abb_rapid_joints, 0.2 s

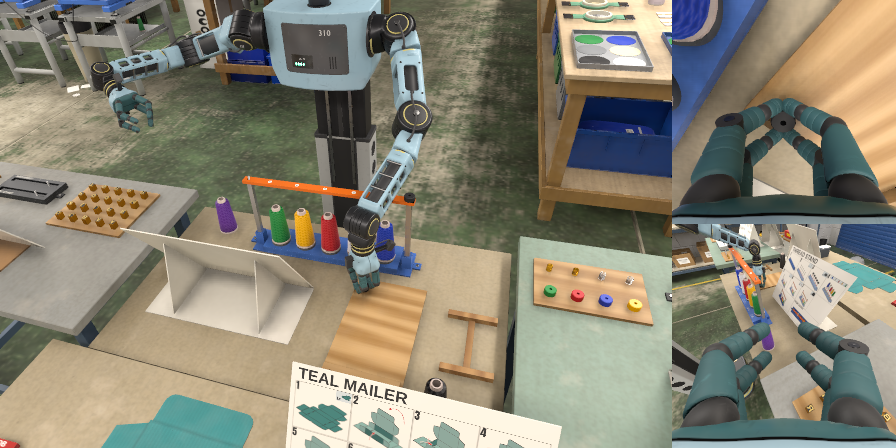R joints -40 61 50 83 134 -92 3, 365 -478 342, 43 81 -40, 88 -47 0, 28, tips 18 -22 131, 19 22 131, -19 22 131, -19 -22 131. L joints 54 22 -72 42 -115 67 61, 560 248 24, 0 0 -100, 74 67 0, 0, tips 19 5 130, 19 -8 131, -19 -8 131, -19 5 131. Torso joints 832. Base. Camera 1393 500 968, -72 -27 -64, -30 95 -7
T_ROB_R: MoveAbsJ [-39.8,61.5,50.4,82.9,134.0,-91.8,3.0], vmax, fine, tool0;
T_ROB_R: g_MoveTo 27.9;
T_ROB_R: Set_thumb [18.3,-21.9,131.4];
T_ROB_R: Set_index [18.6,22.2,131.0];
T_ROB_R: Set_middle [-18.6,21.9,130.9];
T_ROB_R: Set_ring [-18.6,-22.3,130.9];
T_ROB_L: MoveAbsJ [53.8,22.4,-71.7,41.7,-115.0,67.2,61.1], vmax, fine, tool0;
T_ROB_L: g_MoveTo 0.0;
T_ROB_L: Set_thumb [19.0,5.1,130.3];
T_ROB_L: Set_index [18.6,-8.1,130.6];
T_ROB_L: Set_middle [-18.6,-7.9,130.6];
T_ROB_L: Set_ring [-18.6,5.4,130.6];
Set_torso [831.8];
Set_base [0.0,0.0,0.0];

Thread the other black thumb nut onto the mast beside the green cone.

T_ROB_R: g_MoveTo 27.6;
T_ROB_R: Set_index [18.6,22.3,131.0];
T_ROB_R: Set_middle [-18.6,22.5,130.9];
T_ROB_R: Set_ring [-18.6,-22.6,130.9];
T_ROB_L: Set_thumb [19.0,1.3,128.5];
T_ROB_L: Set_index [18.6,-1.7,128.1];
T_ROB_L: Set_middle [-18.6,-2.1,128.0];
T_ROB_L: Set_ring [-18.6,-0.2,127.9];
Set_base [0.1,-0.1,0.0];
